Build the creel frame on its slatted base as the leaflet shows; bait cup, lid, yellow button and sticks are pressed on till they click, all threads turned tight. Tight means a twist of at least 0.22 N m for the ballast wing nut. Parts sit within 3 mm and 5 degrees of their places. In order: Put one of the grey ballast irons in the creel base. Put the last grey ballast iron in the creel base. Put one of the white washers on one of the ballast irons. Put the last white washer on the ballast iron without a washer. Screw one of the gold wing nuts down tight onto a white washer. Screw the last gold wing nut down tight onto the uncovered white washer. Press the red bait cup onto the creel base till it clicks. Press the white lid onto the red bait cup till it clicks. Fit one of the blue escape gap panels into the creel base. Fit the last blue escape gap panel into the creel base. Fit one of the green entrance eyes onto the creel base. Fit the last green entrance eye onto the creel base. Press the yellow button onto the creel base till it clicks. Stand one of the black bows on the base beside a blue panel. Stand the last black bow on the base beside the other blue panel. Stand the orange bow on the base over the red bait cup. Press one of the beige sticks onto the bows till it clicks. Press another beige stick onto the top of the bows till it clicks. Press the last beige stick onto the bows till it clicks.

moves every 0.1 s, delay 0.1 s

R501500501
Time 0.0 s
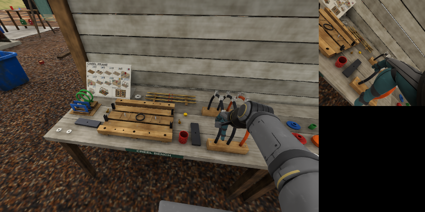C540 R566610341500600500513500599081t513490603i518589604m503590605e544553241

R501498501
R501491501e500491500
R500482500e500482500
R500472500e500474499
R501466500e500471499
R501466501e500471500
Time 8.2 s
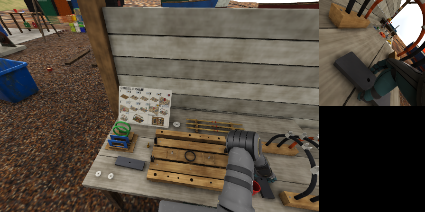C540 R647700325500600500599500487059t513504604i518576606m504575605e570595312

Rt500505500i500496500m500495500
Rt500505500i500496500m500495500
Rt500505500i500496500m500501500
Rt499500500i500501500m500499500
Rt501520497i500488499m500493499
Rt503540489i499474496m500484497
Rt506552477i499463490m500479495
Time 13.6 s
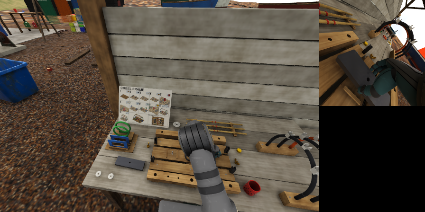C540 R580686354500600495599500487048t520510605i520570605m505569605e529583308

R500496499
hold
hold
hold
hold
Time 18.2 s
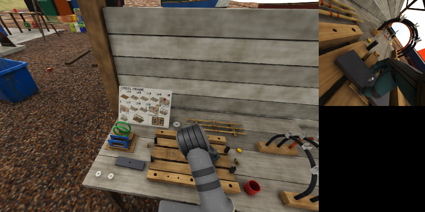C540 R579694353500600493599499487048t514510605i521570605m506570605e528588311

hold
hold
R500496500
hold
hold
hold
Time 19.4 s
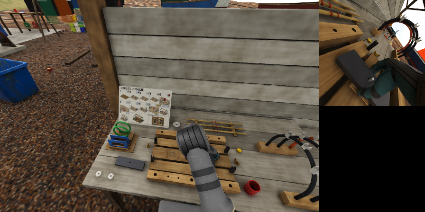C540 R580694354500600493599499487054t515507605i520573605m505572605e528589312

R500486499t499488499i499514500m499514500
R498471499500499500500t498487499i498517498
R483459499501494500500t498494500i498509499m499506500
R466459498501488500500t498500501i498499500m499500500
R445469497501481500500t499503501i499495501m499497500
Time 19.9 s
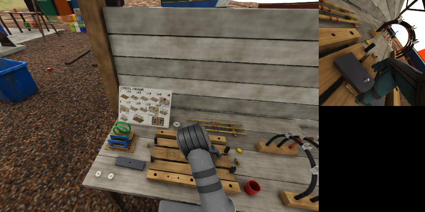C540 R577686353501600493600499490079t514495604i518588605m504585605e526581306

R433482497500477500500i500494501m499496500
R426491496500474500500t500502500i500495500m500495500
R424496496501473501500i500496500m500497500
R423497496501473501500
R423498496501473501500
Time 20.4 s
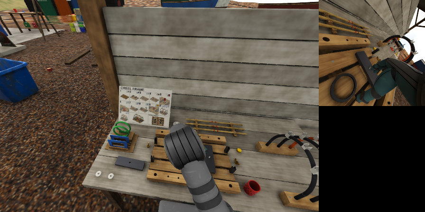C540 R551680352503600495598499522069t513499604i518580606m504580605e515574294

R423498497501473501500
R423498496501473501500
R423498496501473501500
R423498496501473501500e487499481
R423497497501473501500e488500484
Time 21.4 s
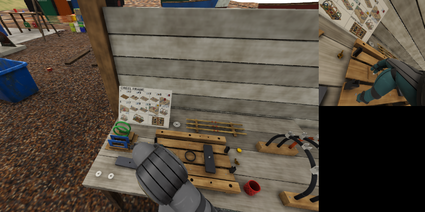C540 R491678350502600499558500581068t513499604i518579606m504580605e502574280

R424500497500473502500
R426506497500474502500
R436521497500477502500
R449537497500482501500
R469547498500488501500
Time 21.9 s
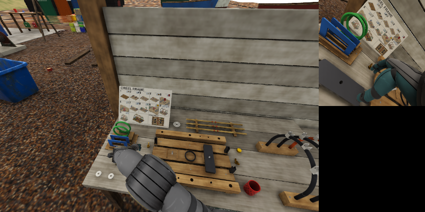C540 R462681348501600500527500596068t513499604i518579606m504580605e496582280

R484547499
R495535500
R500521501
R501510501
hold
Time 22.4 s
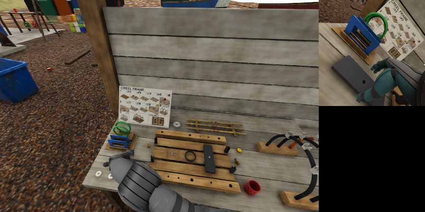C540 R456695348500600500520500598068t513499604i518579606m504580605e491592281

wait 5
R501500501
hold
hold
hold
R502508501
R502515501t500503500i500498500m500497500
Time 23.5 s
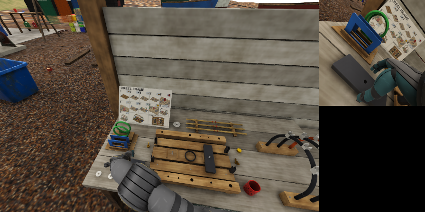C540 R456696348500600500520500598068t513499604i518579606m504580605e490593281

R502516501t500505500i500496500m500495500
R501511501t500505500
Rt500505500i500496500m500495500
Rt500505500i500496500m500495500
Rt500505500i500496500m500495500
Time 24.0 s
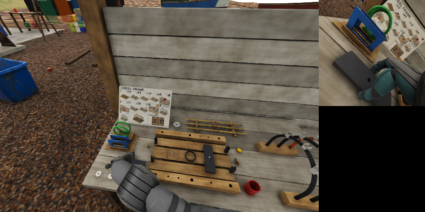C540 R456701349500600500520500598058t513505604i518575606m504574605e489597282

Rt500505500i500496500m500495500
Rt500499500i500496500m500495500
Rt500499500i500496500m499500500
Rt500511499i500495499m500497499
Rt502534493i499482497m500490497
Rt505551481i499469492m501482495
R501499500t506553477i499466490m500480495
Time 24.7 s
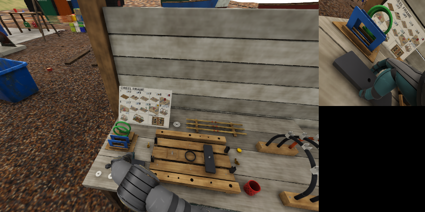C540 R456701349500600500520500598050t513508604i517570605m503570605e489597282

Rt506554475i500464488m500478494
Ri500463488
R501491501
R501478500t506554474i493464488
R502460501501500500500
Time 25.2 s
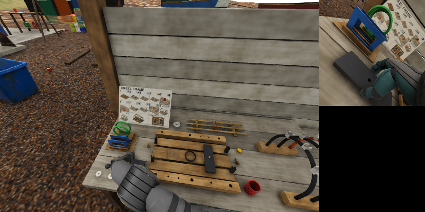C540 R457700348500600499520501598048t512509605i520569605m502570605e490596281

R501440502501499501500
R504430508501495501500
R509433519500489500500t512554474m499476493
R515446531500482500500
R518464539500478500500
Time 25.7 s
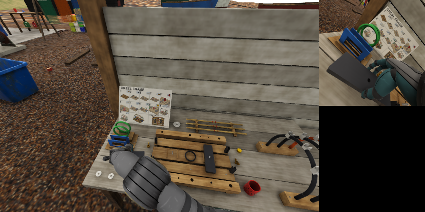C540 R458678353500600500511500599048t509508604i528566605m505571606e498580281

R520480543500475500500t513555473i489466487
R520490544500475500500
R521495543500474500500t513555473m500477493
R522497541500474500500i501465488m502480494
R524498537500474500500
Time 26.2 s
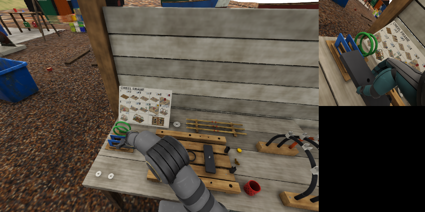C541 R466675369501600499477501597045t525509604i511568605m502566605e510578294

R526497533500474501500t496554474i506466490
R529497526500474501500
R531496520500474501500t492553474i505464488
R534495514501474501500t492553474
R537495507500474501500
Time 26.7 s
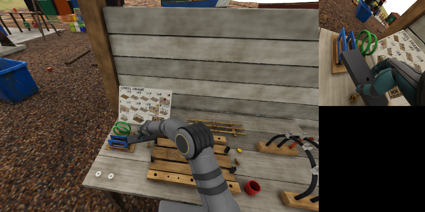C541 R477676379501600499446501584046t522510604i512569605m502567605e532582309

R540495500500474501500t494553474
R543495494500474501500
R546494487500474501500e578526502
R548495481500474501500t497553474m503479493e576527495
R551495475500473501500e572527488
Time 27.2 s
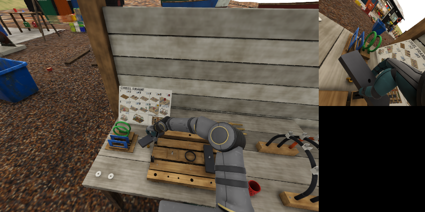C541 R493676377501600500420501560048t513509604i512570605m502569606e561591313

R552494472500473501500
R552495470500474501500
R550496469500475500500
R546497471500477500500
R540498474500479500500t512552477
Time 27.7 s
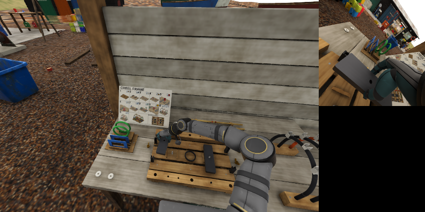C541 R513675367501600501405500531048t503510603i514569605m504571606e584599305

R532503479499483500500
R524510484499487500500t514552477
R516517489499492500500
R509520494t514553476m500477493
R504518496
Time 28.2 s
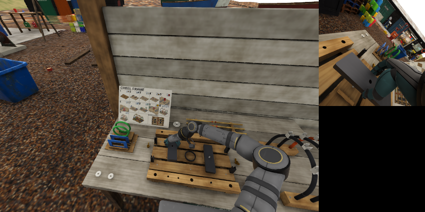C541 R522680362500600500401500514048t506509604i514569605m504570606e590605301

R501511498
R500505499
hold
R500498499
R500497499
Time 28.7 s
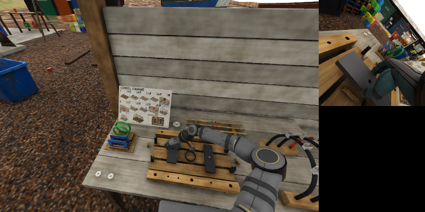C541 R523684361500600500401500514048t510509604i513569605m503569605e590607301

hold
hold
hold
hold
hold
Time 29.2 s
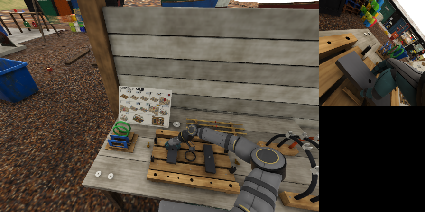C541 R523684361500600500401500514048t510509604i513569605m503569605e590607301

R500495499
hold
hold
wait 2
R500496499501499500500
R500497498503498501500
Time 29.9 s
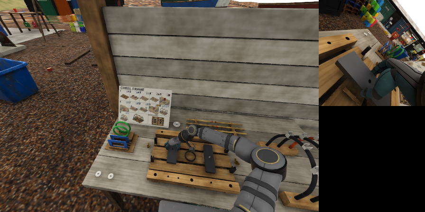C541 R523684361500600500401500514048t510509604i513569605m503569605e590607301

R500497497504497501500
R500497496505497501500
R500498496504497501500
R500500497
R500502498e502509500
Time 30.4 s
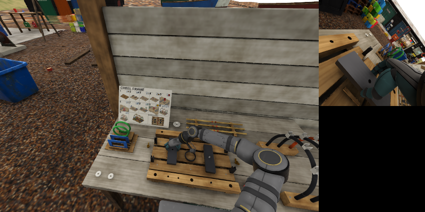C541 R522685360499600505401498510048t510509604i513569605m503569605e592608300

R500503499e501509501
R500504500e501506500
R501504499
R501504499
R500504499
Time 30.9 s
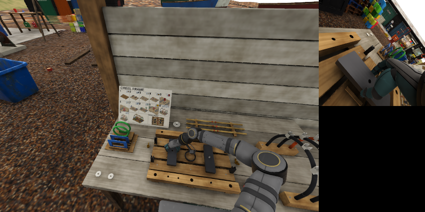C541 R522688360499600505400498510048t510509604i513569605m503569605e592611300

R500504500m500479493
R500504500
R501504500
R501504499
R501504499
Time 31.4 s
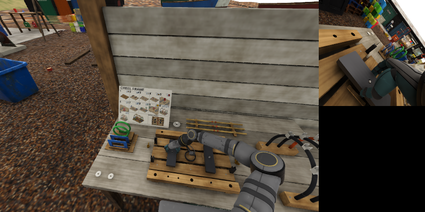C541 R522691360499600505400498510048t512508604i512569605m501569605e592613301

R500503499t506554474i505462487m502480494
R500503499
R500504499
R500503499i502464488
hold
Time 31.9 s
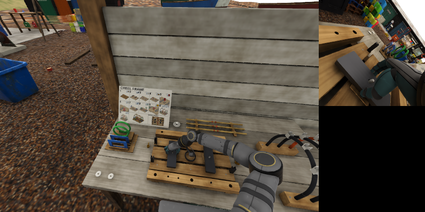C540 R522694360499600505400498510048t511508604i516569605m502569605e591614301

R500496499
hold
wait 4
R500500500t505546484i501470492m501484496
Rt501516498i501490499m500494499
Rt500499500i500501500m500501500
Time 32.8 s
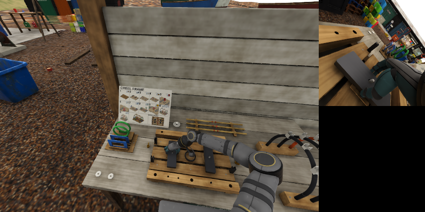C540 R522694360498600505401498510049t510508604i517569605m502569605e591614301

Rt500499500
R501499499t500499500i499502500m500502500
R501498500500499500500t500499499i500502500m500502500
R501493500t501497499i500506500m500506500
R501489500t502491499i501511500m500510500
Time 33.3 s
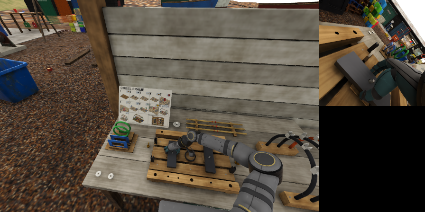C540 R522693360499600505400498509056t510504604i516573605m502573605e591614301

R501489500t502492500i501512500m501512500
Rt502496501i501507500m501507500
Rt501500501i501501500m501502500
Rt500502501i501497500m501497500
Ri500496500m500496500
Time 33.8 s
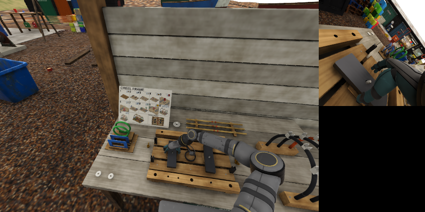C540 R522691360498600505400498509072t512498604i518582606m503582605e592612301

Rt500502500i500496500
Rm500498500
hold
R500500500
hold
R500500501
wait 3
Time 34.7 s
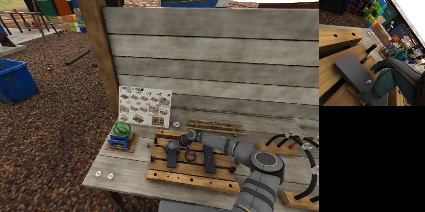C540 R522691360499600505400498509066t512500604i518578606m503579605e592612301

hold
Rt500499500i499502500m500495499
Rt500496500i498505500m500480493
Rt500492500i496508499m501463475
Rt500491499i496508498m502464462
Rm502478465
hold
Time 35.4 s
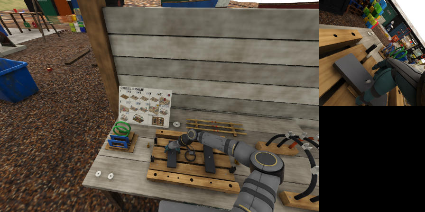C540 R522691360498600505400498509059t512492604i514587604m505540576e592612301

hold
hold
Rm500500499
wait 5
R497486500t500503501i500497501
R490473500500501500500t501509499i500489497
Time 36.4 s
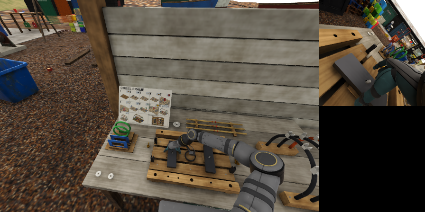C540 R522691360499600505400498509060t512490603i513589604m505537563e592612301

R473468500500503500500t501513495i500483489
R454473500499504500500t500514489i500485487
R438485500499505500500t500512488i500490490
R430496500499505500500t500508491i500497496
R427503500499506500500t500504495i500497499e452490529
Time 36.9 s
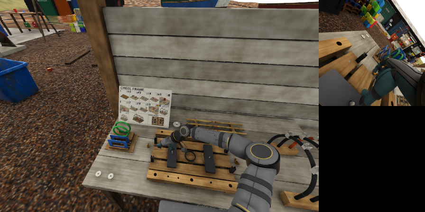C540 R505682361499600504401499514031t513509593i513568592m505537563e583603307

R427506500500506500500t500501499i500499500
R426506498500506500500t500506500i501491498m500500499
R427507497500506500500t500501500i500499500
R426507494499507500500t500501499i500501500
R427507491499507501500
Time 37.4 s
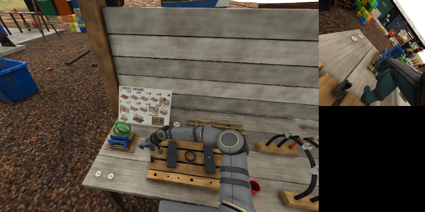C540 R477685360500600503402500522026t513513591i513564591m505537562e560601317

R428507487500507501500m500500501
R429507484500507501500
R430507480500507500500
R431507476500507500500
R433507471499507500500
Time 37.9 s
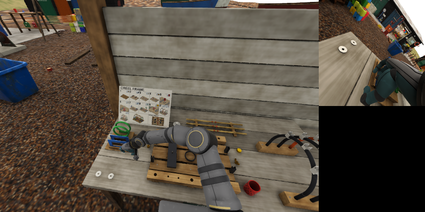C540 R449688354500600502405500531027t513512590i513566591m505537563e533598316

R434507467500507501500
R436508464499507501500
R437508462500507501500e439507468
R439509461499507500500
R442512463500507500500
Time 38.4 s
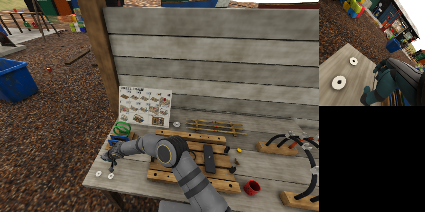C540 R424691340500600500408500540027t513512590i513567591m505537563e508600306

R456520471
R472527481500504500500
R488524491
R496516497500501501500
R500508500
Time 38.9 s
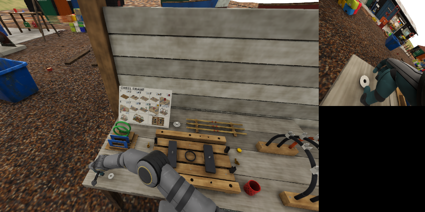C540 R412700332501600500411501545027t513512590i513567591m505537563e497609299

hold
hold
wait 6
R501500500
R501503500
R501505500
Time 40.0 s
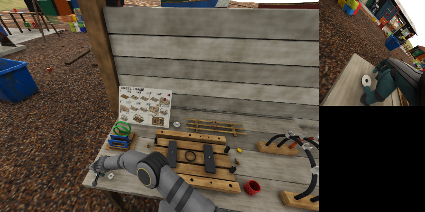C540 R412701333500600500410500545027t513512590i513567591m505537563e497609299

R501507500
R501507501
R501507501
R501507501
R501507500
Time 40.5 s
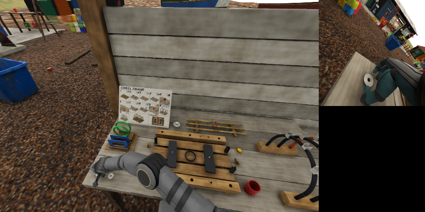C540 R412703333500600500410500545027t513512590i513567591m505537563e497612298

R501507500
hold
hold
hold
hold
